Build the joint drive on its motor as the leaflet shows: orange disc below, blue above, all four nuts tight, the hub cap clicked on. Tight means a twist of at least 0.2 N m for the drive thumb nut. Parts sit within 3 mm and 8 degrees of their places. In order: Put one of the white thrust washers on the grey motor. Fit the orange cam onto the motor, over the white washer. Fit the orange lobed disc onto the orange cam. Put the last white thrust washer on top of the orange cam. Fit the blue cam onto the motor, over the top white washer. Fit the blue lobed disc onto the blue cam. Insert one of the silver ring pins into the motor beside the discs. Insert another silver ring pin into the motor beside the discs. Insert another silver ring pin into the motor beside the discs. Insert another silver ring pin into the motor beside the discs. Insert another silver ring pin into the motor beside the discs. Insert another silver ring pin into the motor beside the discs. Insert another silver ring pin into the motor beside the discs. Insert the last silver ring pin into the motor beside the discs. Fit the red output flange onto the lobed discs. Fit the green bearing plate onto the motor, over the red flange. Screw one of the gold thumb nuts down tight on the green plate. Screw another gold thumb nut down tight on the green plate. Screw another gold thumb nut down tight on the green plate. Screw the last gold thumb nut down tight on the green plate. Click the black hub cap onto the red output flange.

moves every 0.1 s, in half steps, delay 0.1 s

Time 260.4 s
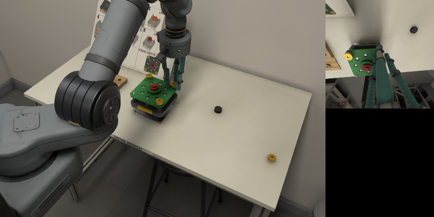C543 R511668461500600500587500550031e489560417

R500500500498384499500
R500500500498384499500
R500500500500384500500
R500500500500392500487
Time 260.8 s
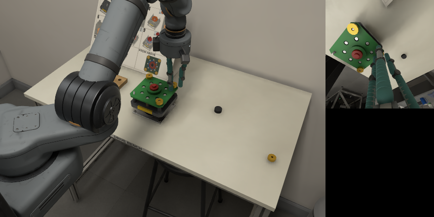C543 R511668461500600500518500598031e489560417

R500500500500432500500
hold
hold
hold
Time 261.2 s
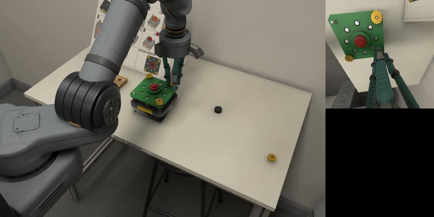C543 R511668461500600500488500599024e489560417

R503500499498500499500
R503500499498508499500
R503500499500548500500e502504497
R503500499500592500500
